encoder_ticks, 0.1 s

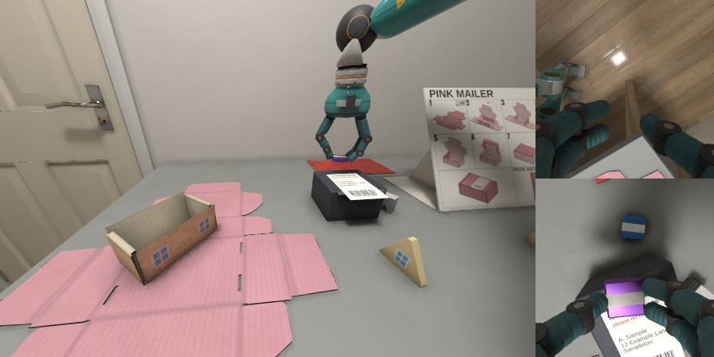R joints 105 109 -111 115 -85 69 -9, 344 -485 920, -1 -7 -100, -84 -53 4, 29, tips 0 -23 145, 12 23 147, -12 24 146. L joints 85 90 -68 128 -81 84 71, 363 288 973, 0 0 -100, 97 23 0, 25, tips 0 22 145, 12 -20 146, -12 -21 147. Torso joints 467. Base. Head -45 25. Camera 172 -65 1049, 64 -64 -42, -71 -71 0
3238,3291,790,3357,1079,2831,1947,29,0,-23,145,12,23,147,-12,24,146,3010,3068,1280,3501,1123,3001,2856,25,0,22,145,12,-20,146,-12,-21,147,467,0,0,2048,1536,2333

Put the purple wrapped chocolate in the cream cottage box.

3234,3226,817,3390,1081,2826,1950,15,0,-15,142,12,15,144,-12,18,144,3010,3068,1280,3502,1123,3001,2856,25,0,22,146,12,-20,146,-12,-21,147,467,0,0,2048,1537,2333
